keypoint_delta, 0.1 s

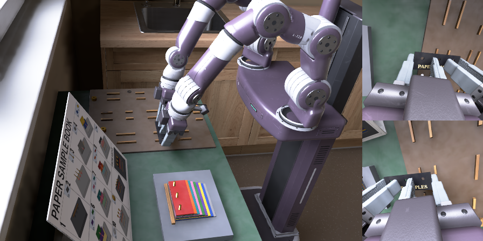R -10 677 926, -16 95 -28, -18 25 95, 38. L 6 676 839, -26 94 21, -18 -26 95, 38. Base. Camera 1555, 5 59 81, 100 -8 0

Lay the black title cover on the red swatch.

R521495450500501502501499493 L521497453501501496500499505 B500500500
